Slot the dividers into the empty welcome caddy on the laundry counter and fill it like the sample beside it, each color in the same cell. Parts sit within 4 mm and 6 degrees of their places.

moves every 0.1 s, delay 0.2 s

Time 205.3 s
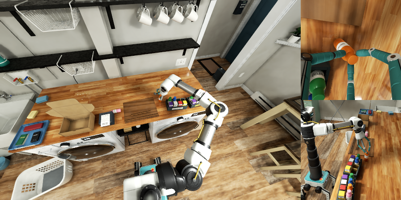C554 R523697412495591542515459590025t500481699i517510699m484509700e595630325

Rt500512496i483490494m518490493
Rt500515494i480488492m521488491
R499498499
R499493499i480490492
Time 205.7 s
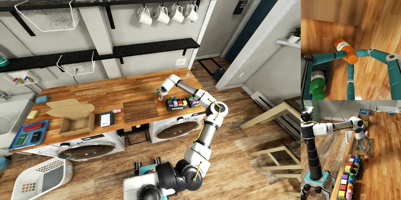C554 R523697412495591542515459590020t500484698i515508699m486508699e595630325

R499484499t500512496
R499469498500502500500
R499454498499504500500
R502441497499506500500
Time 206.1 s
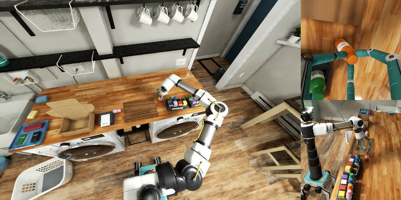C554 R523695412495591542515459590019t500485698i515508699m486507699e595628324

R508433496498507500500e493474494
R522433494498508500500e501475489
R538439491497508500500e510480484
R552449488497508500500e520488480
